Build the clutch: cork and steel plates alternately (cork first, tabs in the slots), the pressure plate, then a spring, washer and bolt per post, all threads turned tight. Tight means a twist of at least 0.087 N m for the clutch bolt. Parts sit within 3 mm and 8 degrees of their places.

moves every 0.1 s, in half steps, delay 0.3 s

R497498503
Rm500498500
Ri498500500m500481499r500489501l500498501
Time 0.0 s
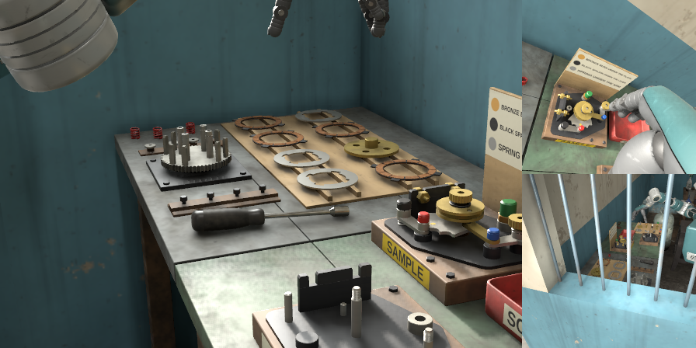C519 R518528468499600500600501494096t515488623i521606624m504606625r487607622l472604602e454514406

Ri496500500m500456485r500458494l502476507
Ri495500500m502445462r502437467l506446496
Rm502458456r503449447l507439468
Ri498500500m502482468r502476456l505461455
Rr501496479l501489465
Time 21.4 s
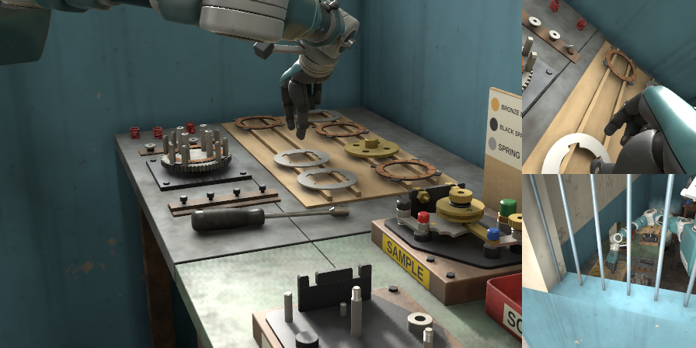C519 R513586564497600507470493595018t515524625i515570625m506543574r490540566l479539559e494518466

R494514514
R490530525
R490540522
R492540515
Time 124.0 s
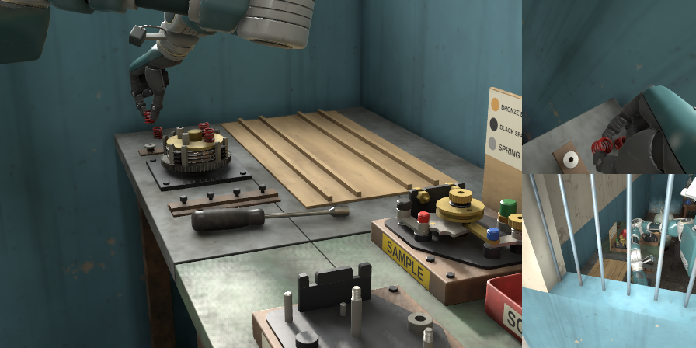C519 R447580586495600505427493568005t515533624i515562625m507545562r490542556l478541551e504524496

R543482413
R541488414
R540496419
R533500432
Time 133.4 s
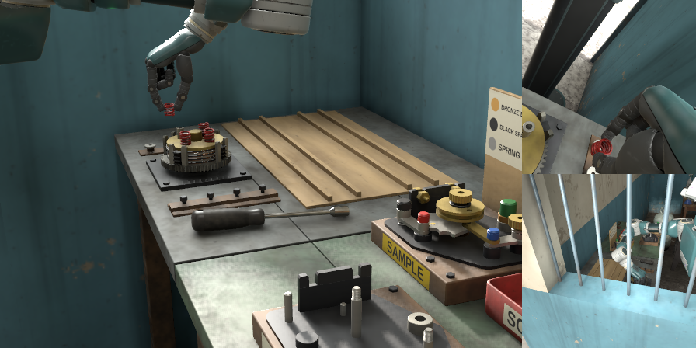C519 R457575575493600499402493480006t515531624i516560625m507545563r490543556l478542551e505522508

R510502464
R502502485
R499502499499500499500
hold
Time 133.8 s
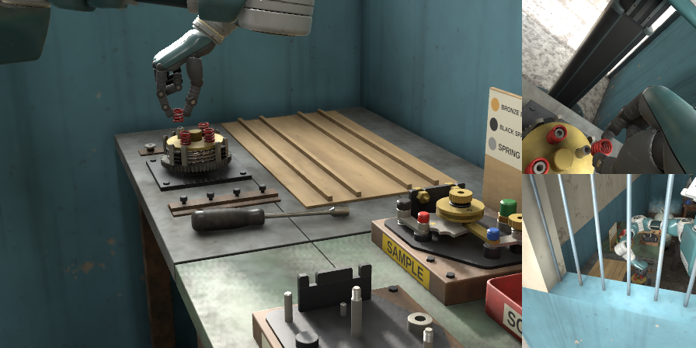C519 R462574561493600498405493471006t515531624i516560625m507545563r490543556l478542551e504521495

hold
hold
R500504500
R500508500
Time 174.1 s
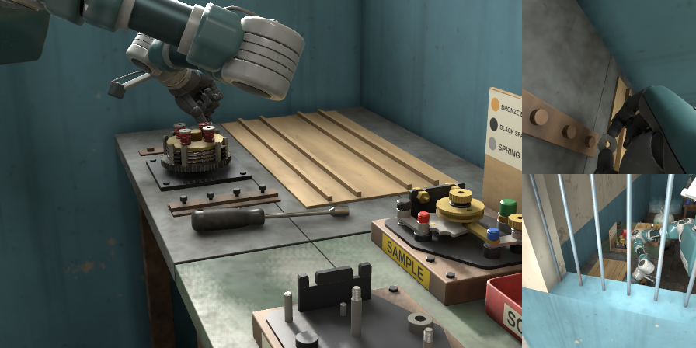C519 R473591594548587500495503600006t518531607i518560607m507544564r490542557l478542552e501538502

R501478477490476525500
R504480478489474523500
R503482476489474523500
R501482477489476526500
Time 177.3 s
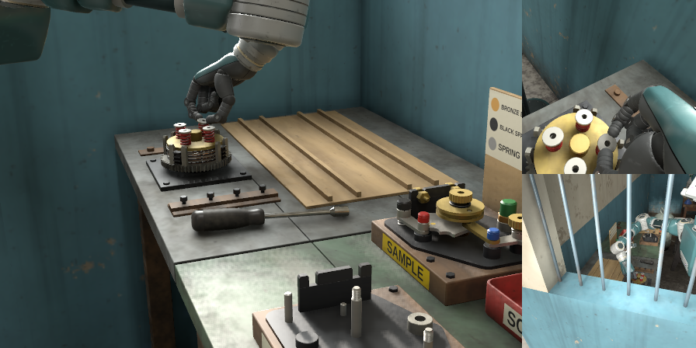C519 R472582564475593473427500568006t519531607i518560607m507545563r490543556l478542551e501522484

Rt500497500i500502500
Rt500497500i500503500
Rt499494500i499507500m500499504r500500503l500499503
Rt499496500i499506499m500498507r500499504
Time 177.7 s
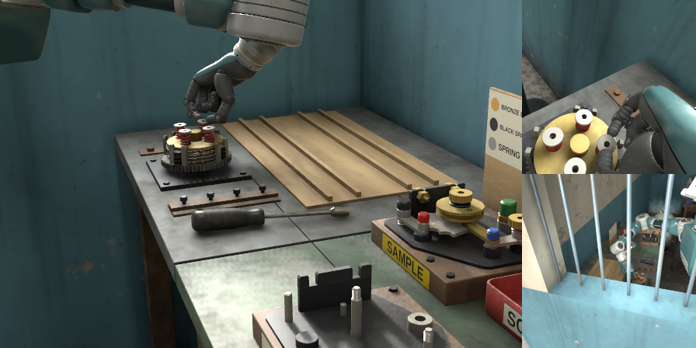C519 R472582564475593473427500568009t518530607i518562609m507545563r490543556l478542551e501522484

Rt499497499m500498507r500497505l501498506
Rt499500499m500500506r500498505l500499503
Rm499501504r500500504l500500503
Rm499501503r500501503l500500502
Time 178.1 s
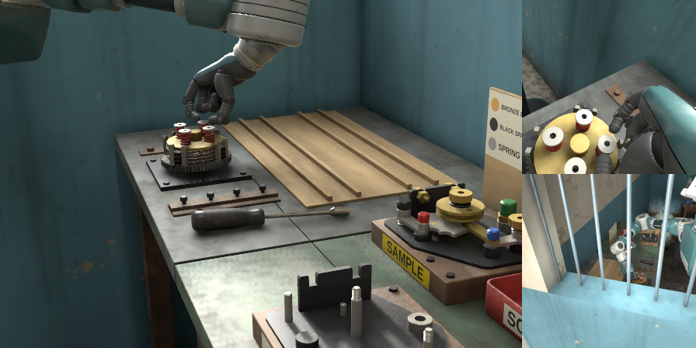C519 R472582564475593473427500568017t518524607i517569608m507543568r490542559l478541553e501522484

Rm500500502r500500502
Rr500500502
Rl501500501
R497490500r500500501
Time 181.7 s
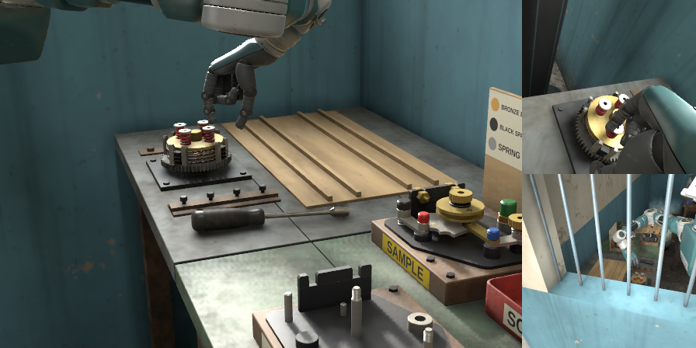C519 R485576542487598487411495545018t515525624i515572626m507543574r490541566l478539560e493517464

R528524448514480495500t500502500i500496499
R531526445513482494500t500504500i500495499m500500498r500500498l500500499
R525532450507486496500t500500501i499500500m500500501r500500501l500500501
R519534464503494497500t500501500i500499500m500500501r500501500l499500500
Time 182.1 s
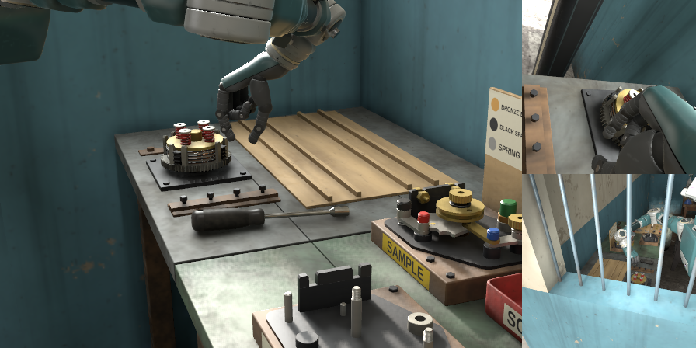C519 R491580532492600496405494530010t515529624i516565625m506543573r490540565l479539559e489517457

R511530479t500499501i500502501r500500502l500500501
R503522492m500501501
R499514499
hold
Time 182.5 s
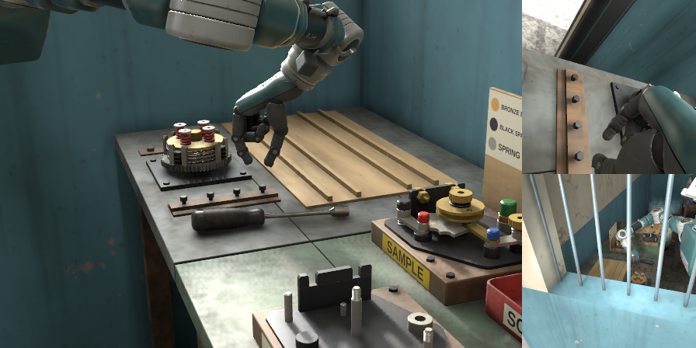C519 R497587523495600501403495523008t515530624i515563625m506543574r490540566l478539559e486518454

hold
R497498500500498500500
hold
hold
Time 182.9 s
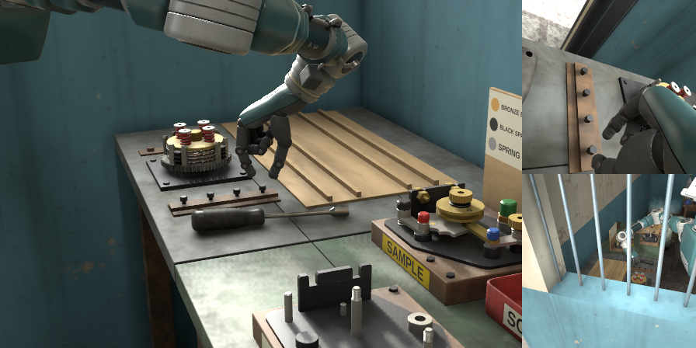C519 R497590522495600501403495523009t515530625i516564625m506544574r490540566l479539559e486518454

R499512499
R499524496
R497526494
R496518498e501500501
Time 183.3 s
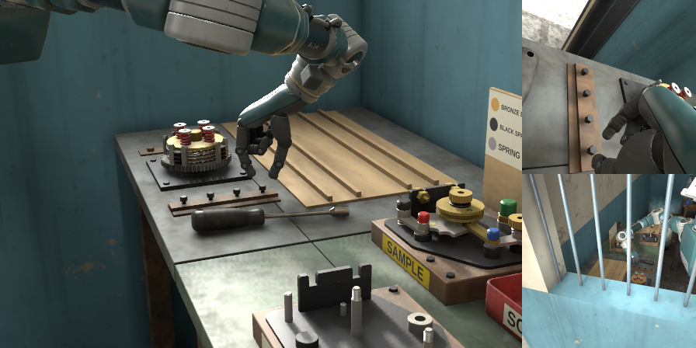C519 R498591522495600501403495522009t515530625i516564625m506544574r490540566l479539559e486519455

R497510500e503498503
R499502501e501498501
hold
hold
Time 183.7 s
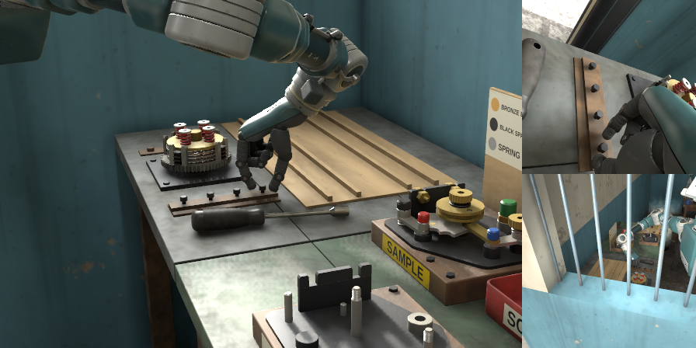C519 R497595521495600501403495522009t515530625i516564625m506544574r490540566l479539559e487519455

Rt500504500i500498500
Rt500506500i500496500
Ri500495500
Rt499506500i500495500
Rt499505500i500495500
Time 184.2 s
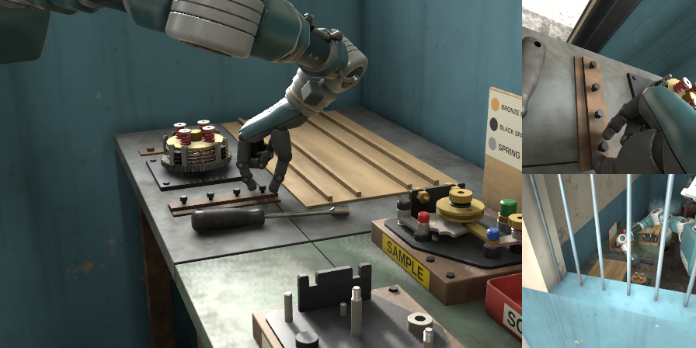C519 R498595521495600501403495522006t515533625i516563625m506544574r490540566l479539559e487519455

Rt500505500i501495500
Rt501504498i501495498m500500499r500500499
Rt501509496i501491496m500500497r500500497l500500498
Rt502513495i502487495
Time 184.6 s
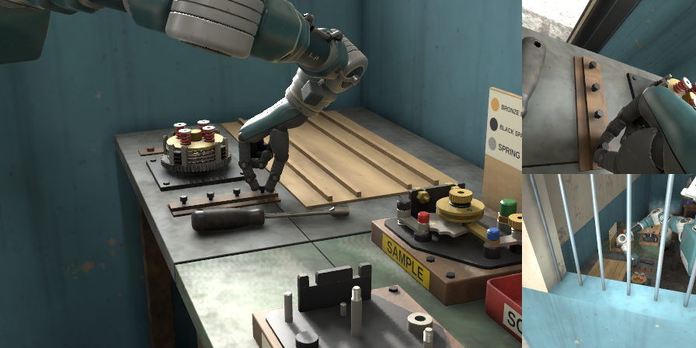C519 R498595521495600501403495522000t515537625i516559626m506544574r490540566l479539559e487519455

Ri502489496m500500497r500500497l501500497
Ri502489496m500500497r500500497
Rm500500497l501501498
Rm500500497r500500497l500500498
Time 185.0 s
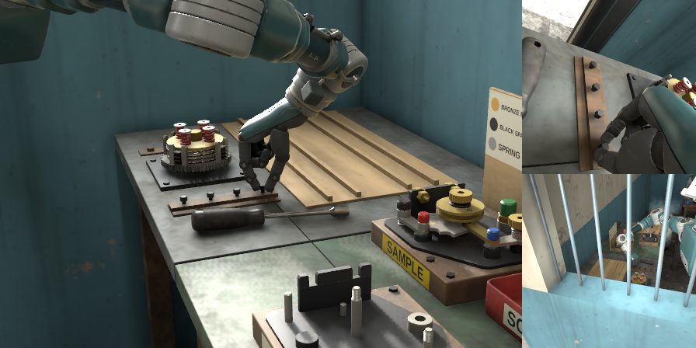C519 R498595521495600501403495522000t515537624i516557625m506544572r491540563l479539557e487519455

R497496500
R497488500m500500497r500500497l500500498
R496476504
R489458515500496500500m500500497r499501498l500501498
R480444531500490500500
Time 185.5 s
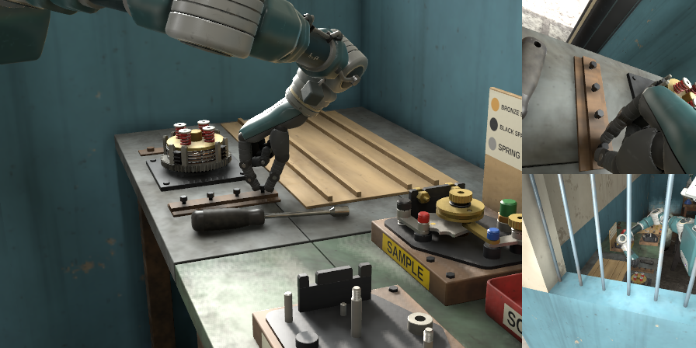C519 R497595521495600501403495522000t515537624i516557625m506544568r491540560l479539554e486519455

R466444558500480500500m500500497r499501498l500501498
R455450578500472500500
R450456585500466500500e547500573
R450458585500464500500m500501499r500502499l500501499e547494579
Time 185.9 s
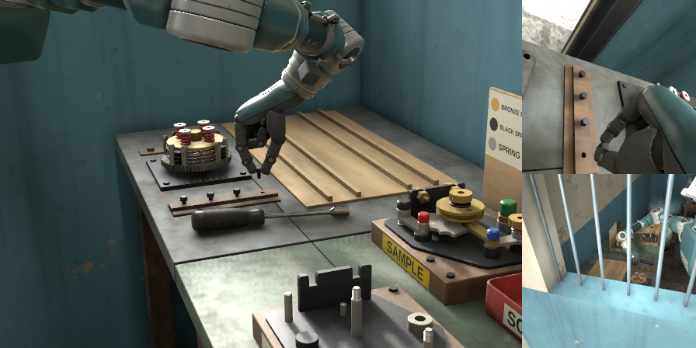C519 R495585526495600501402495517000t515537624i516557625m506544565r490541558l479540552e489518458

R449464584500464500500
R446472586500464500500
R447482588500470500500
R450492585500476500500
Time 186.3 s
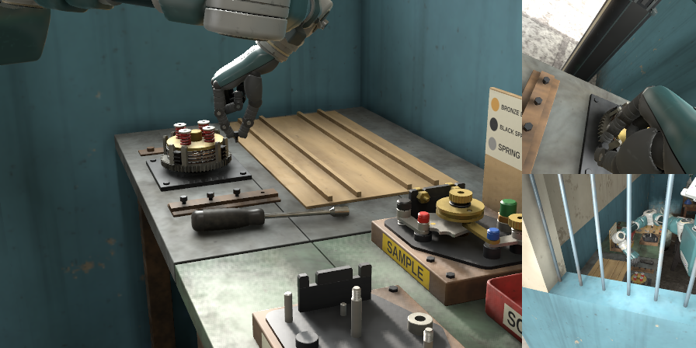C519 R485576544495600500400495492000t515537624i516557625m506545563r490542556l478541551e499517475

R458498567e514506576
R471502545e507500550
R485500522
R493500507
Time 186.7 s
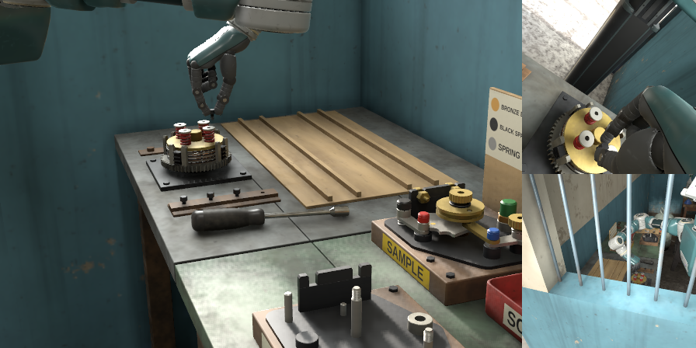C519 R474573562495600498404495471000t515537624i516557625m506545562r490543556l478542551e504519496

hold
hold
R499504496
R501506489500498500500
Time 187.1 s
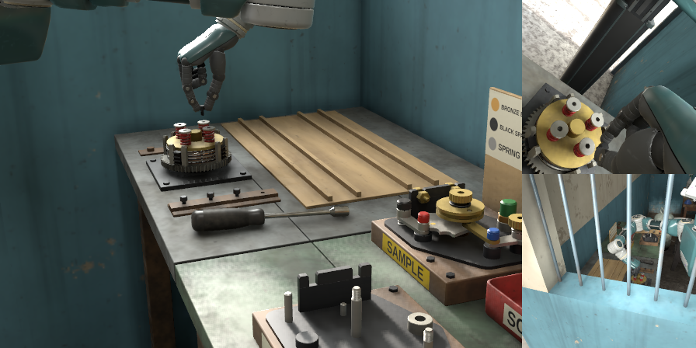C519 R472573566495600498404495471000t515537624i516557625m506545562r490543556l478542551e505519499

R499508487
R498508489500500500500
R497508494
R499506499
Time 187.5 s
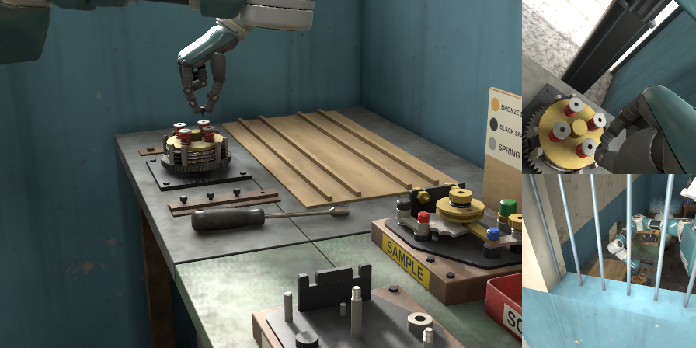C519 R472574565495600499405495471000t515537624i516557625m506545562r490543556l478542551e504520497

hold
hold
hold
R496502501
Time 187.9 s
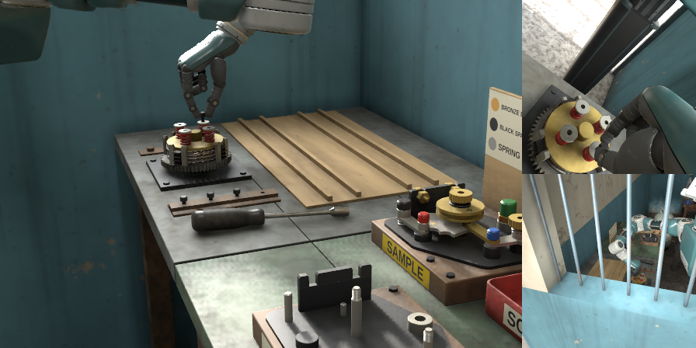C519 R472576564495600499404495471000t515537624i516557625m506545562r490543556l478542551e504520496

hold
R496504501
R497504500
R497504500
R497502500500504500500
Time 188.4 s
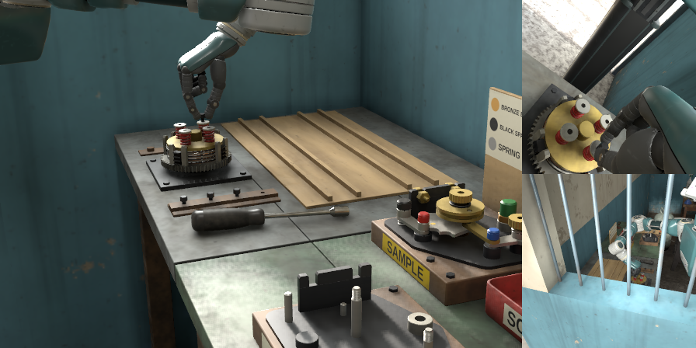C519 R472576564495600499404495471000t515537624i516557625m506545562r490543556l478542551e504521496

R497502500500518500500
R497500500499538499500
R497500500496566498500
R496500501496584498500t503513495e483490424
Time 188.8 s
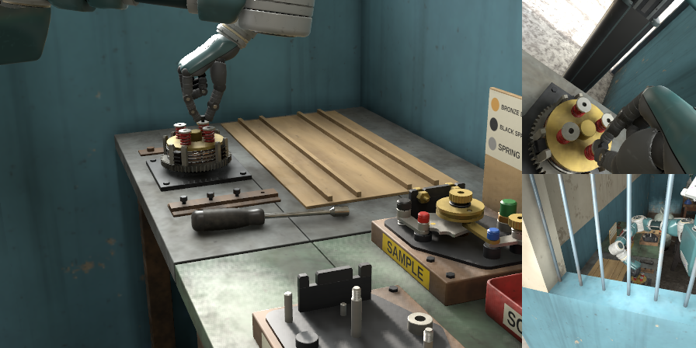C519 R472577564495600499403495476000t515537624i516557625m506545562r490543556l478542551e504521495

R496498501497582500500
R497498500499570499500
R497500503500542500500
R496498501500516500500
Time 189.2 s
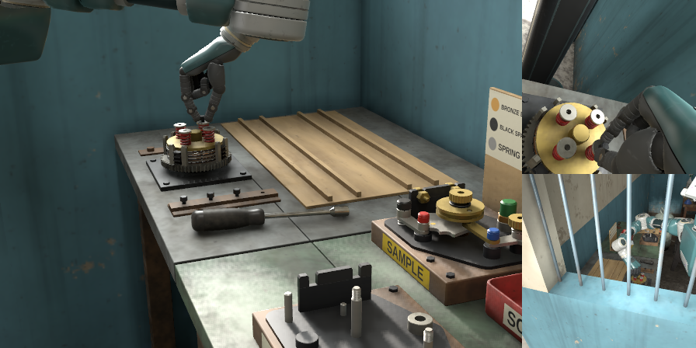C519 R472577564495600498405496530000t515537624i516557625m506545562r490543556l478542551e501520481

hold
hold
R497500500504498499500t501510497i501492497
R500498500508498500500t500503499i500497499
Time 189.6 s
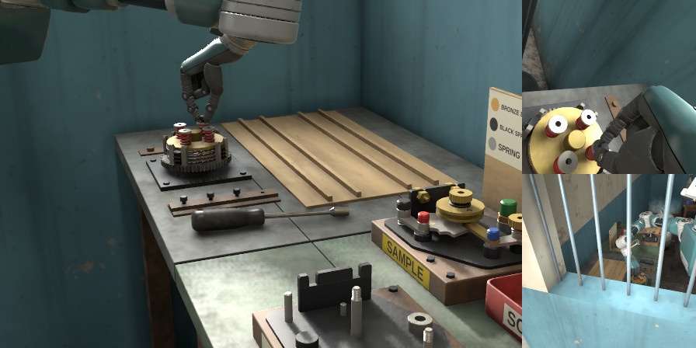C519 R472577564495600498412496547000t516537624i516557625m506545562r490543556l478542551e499520476

R501498504507500499500t500499500i500501500
R502500509t500499500i500501500
R502500509t500499500i500501500
hold
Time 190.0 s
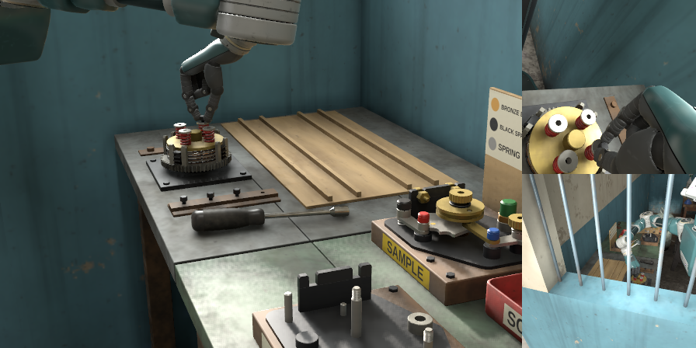C519 R472577564495600502412494547001t516536624i516558625m506545562r490543556l478542551e498520475

R499498501
hold
hold
hold
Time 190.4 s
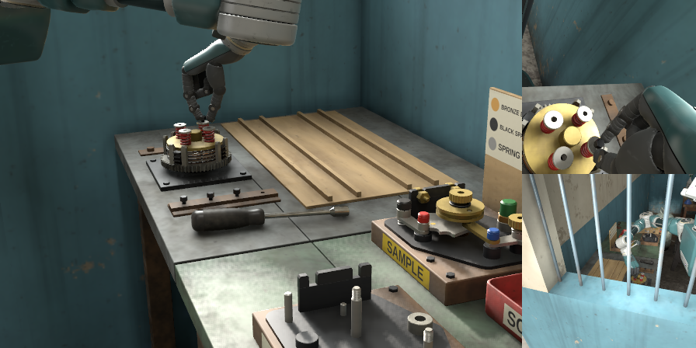C519 R473577565496600503412495547002t516535624i516559625m506545562r490543556l478542551e498520476

R484500503
R474498504
R476498492i500499500
R487500477
R506502473t503508498
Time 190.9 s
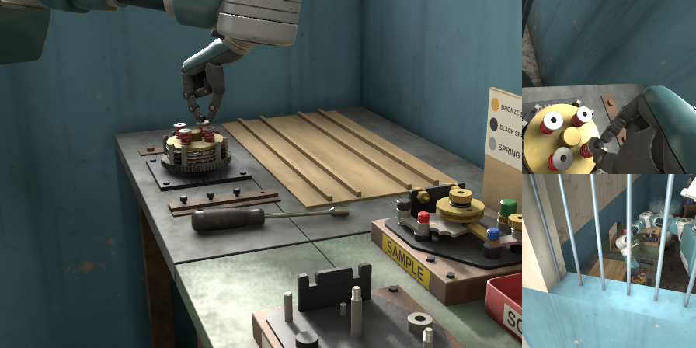C519 R472577565496600503412495547005t515532625i516559625m506545562r490543556l478542551e499520476

R522502483t503508498
R528502504t500501500i500501500m500500502r500498502l500499501
R519500521t499498500m500497504r500497503l501498505
R505498533m500497504r500497503e513496529
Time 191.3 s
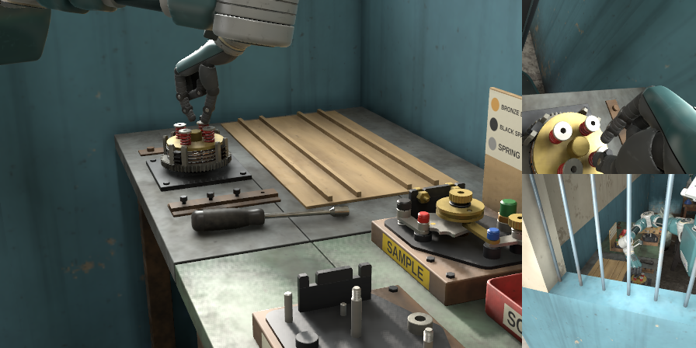C519 R472577561496600503412495547002t516535624i516559625m506545562r490543556l478542551e497520471

R492498536t499498500m500499505r500500502
R475500517i500494498r500500502
R465500494500500500500i500498500m500501504r500500502l500500502
R476498476i499500500m500501503r500500502l500499502
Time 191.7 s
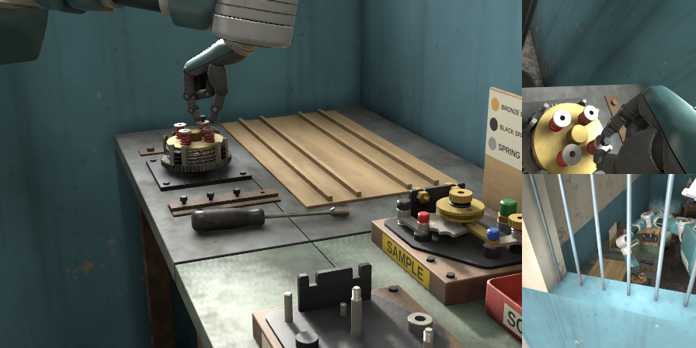C519 R474577565495600503412495547003t516534624i516562626m507542566r490540559l479540555e499520477

R495500467m500500502r500500502l500500502
R513500472t507505500m500500502r500500502
R526500490t505504500r500500502
R525500513t501501500m500500502r500500502l501500501
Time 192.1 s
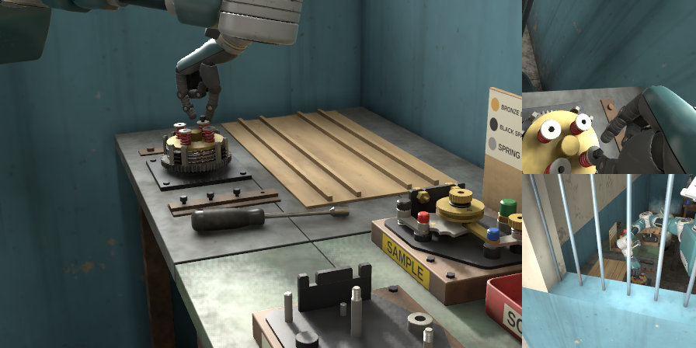C519 R470577564496600503412495547007t510529624i516559625m507544571r490540561l478539557e498520473

R514500528r500500502
R499498535t499499500
R483500529
R468498507
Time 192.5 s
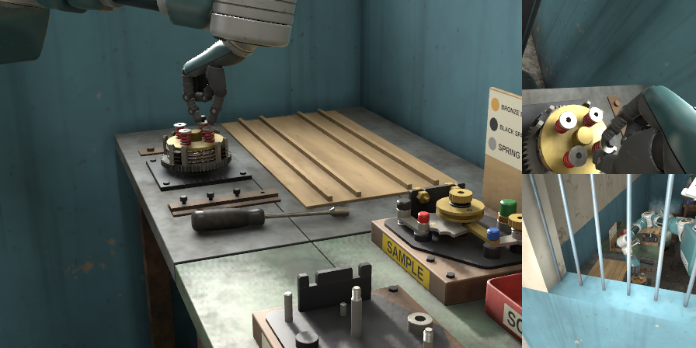C519 R473577561494600502411494546004t516534624i516563626m507543573r490540564l479540558e498520474

R468498486r500501501l500500501
R486498472e490490474
R503500468t504504499
R517500480t506506499
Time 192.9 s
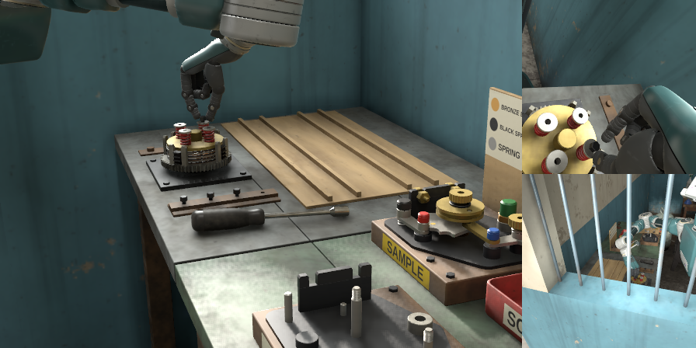C519 R471577566495600503412495547006t513531625i516560625m507543573r490540565l479540559e499521476

R528502499t502503500m500500501
R522502518t500501500
R508500533t499499500i500499500
R494498535
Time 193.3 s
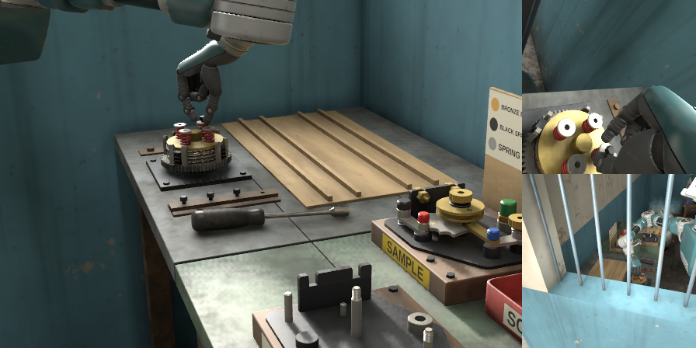C519 R473577561495600503412494547003t516534624i516560625m507543573r490541566l479540560e497519472

R476498521i501495499
R468498497
R473498479i500499500
R492500470t502502500i499501500
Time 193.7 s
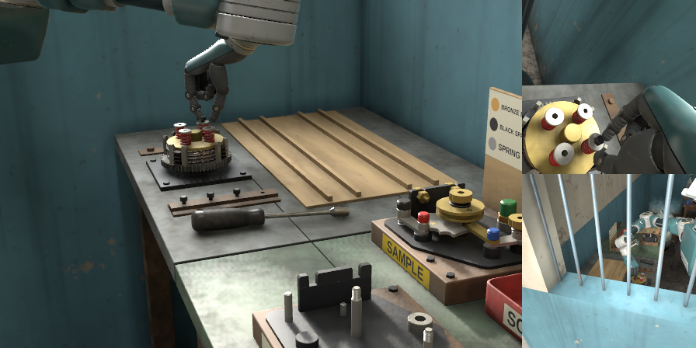C519 R473577566495600502412494547004t515533624i515561626m507543574r490541566l479540560e499520477

R510500469t507504500
R523500487t506506500
R528502507t501502500
R514502525t499500500e511494525
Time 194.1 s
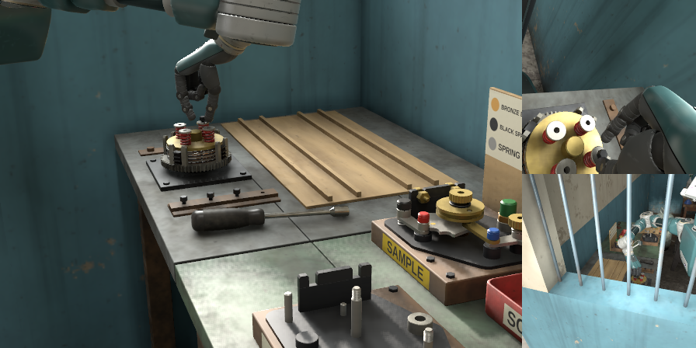C519 R470577562495600503412495547006t513531625i516560625m507543574r490541566l479540560e497520472

R502498536e513496526
R487498530i500494499
R468500510
R468498488i500499500
